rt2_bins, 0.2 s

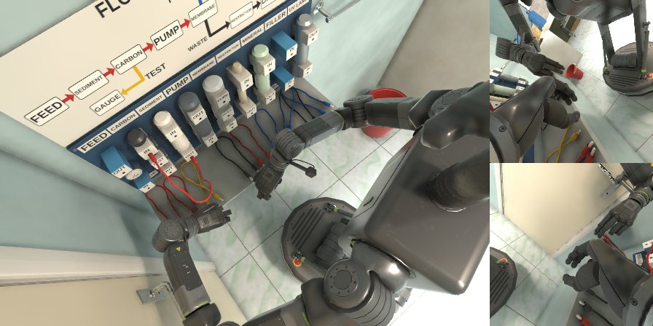R 314 86 62, 0 0 -100, 9 100 0, 21, tips 15 29 124, 24 65 125, 6 65 125, -10 40 66, -21 39 60. L 396 272 75, 17 -23 -96, 55 83 -10, 21, tips 15 -29 124, 24 -65 125, 6 -65 126, -10 -40 66, -22 -39 59. Base. Camera 151 279 972, 31 -23 -92, -79 -61 -11

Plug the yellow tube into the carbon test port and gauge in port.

0 129 128 128 128 128 128 200 128 128 128 128 128 128 128 128 128 128 128 128 128 128 128 163 117 116 146 146 140 200 128 128 128 128 128 128 128 128 128 128 128 128 128 128 128 128 128 128
